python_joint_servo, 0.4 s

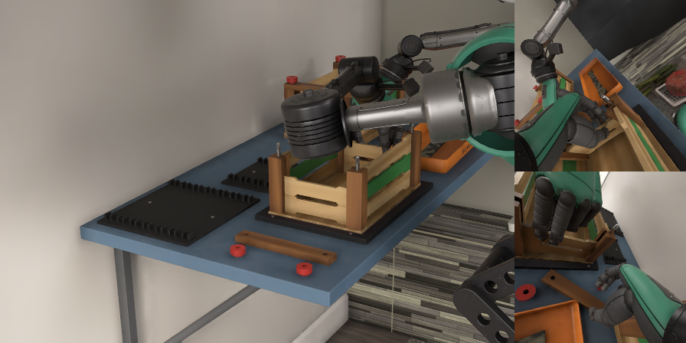R joints 82 75 -81 108 99 -49 -27, 502 -248 56, -1 1 -100, 60 80 0, 39, tips 15 20 124, 23 74 125, 6 74 125, -10 41 66, -22 39 59. L joints 88 23 -86 104 86 -52 -13, 404 -130 87, 2 -7 -100, 2 100 -7, 7, tips 15 -35 125, 24 -57 125, 7 -57 125, -10 -39 57, -22 -42 51. Torso joints 193. Base. Camera -284 1435 667, 51 -79 -35, -84 -54 -3
right.servo_j([1.438, 1.303, -1.422, 1.878, 1.734, -0.854, -0.476])
right.gripper.move(0.039)
right.move_thumb(0.015, 0.020, 0.124)
right.move_index(0.023, 0.074, 0.125)
right.move_middle(0.006, 0.074, 0.125)
right.move_ring(-0.010, 0.041, 0.066)
right.move_little(-0.022, 0.039, 0.059)
left.servo_j([1.540, 0.397, -1.494, 1.823, 1.502, -0.908, -0.227])
left.gripper.move(0.007)
left.move_thumb(0.015, -0.035, 0.125)
left.move_index(0.024, -0.057, 0.125)
left.move_middle(0.007, -0.057, 0.125)
left.move_ring(-0.010, -0.039, 0.057)
left.move_little(-0.022, -0.042, 0.051)
torso.move(0.193)
base.move(0.000, 0.000, 0.000)

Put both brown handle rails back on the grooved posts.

right.servo_j([1.439, 1.302, -1.423, 1.879, 1.732, -0.854, -0.473])
right.move_thumb(0.015, 0.019, 0.124)
right.move_little(-0.021, 0.039, 0.059)
left.servo_j([1.570, 0.474, -1.436, 1.885, 1.565, -0.965, -0.244])
left.gripper.move(0.040)
left.move_thumb(0.015, -0.016, 0.125)
left.move_index(0.024, -0.077, 0.126)
left.move_middle(0.007, -0.077, 0.125)
left.move_ring(-0.010, -0.040, 0.064)
left.move_little(-0.021, -0.040, 0.054)
